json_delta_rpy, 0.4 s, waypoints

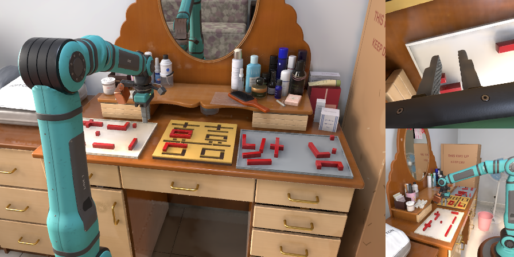R 655 -54 74, 0 0 -100, -100 6 0, 26. Camera -554 -416 696, 87 12 -48, 13 -99 -2

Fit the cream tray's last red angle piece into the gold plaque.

{"arm": {"position": {"x": 10.4, "y": 114.9, "z": -11.4}, "rotation": {"roll": 0.5, "pitch": 0.0, "yaw": 0.0}}}
